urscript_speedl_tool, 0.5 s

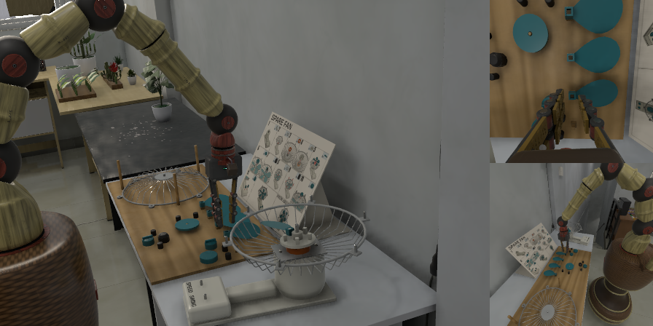R -111 669 1459, -7 100 -1, 93 7 36, 26. Base. Camera 1476, -3 33 94, 100 8 0

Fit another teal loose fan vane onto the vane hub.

speedl(in_tool([-0.005, 0.004, 0.048, 0.00, 0.00, 0.00]), a=5)
rq_move(205)
set_base([0.000, 0.000, 0.000])
